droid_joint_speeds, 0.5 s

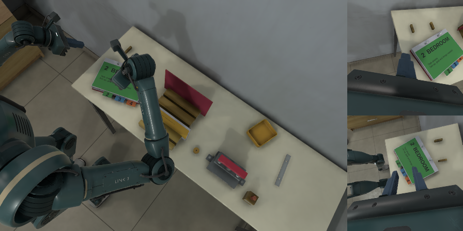R joints 50 36 -32 111 -96 99 -32, 437 -116 1016, 4 53 -84, 100 -2 4, 34. L joints 18 28 -23 125 -149 81 12, 481 139 923, 62 -33 -71, -47 -89 1, 0. Torso joints 396. Base. Camera 184 -458 1755, 30 14 -94, 57 -82 6

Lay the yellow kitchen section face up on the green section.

[-0.23, 0.52, 0.31, -0.19, 0.33, 0.04, -0.53, 0.69, 0.00, 0.00, 0.00, 0.00, 0.00, 0.00, 0.00, 1.00, -0.001, 0.000, 0.000, 0.000]
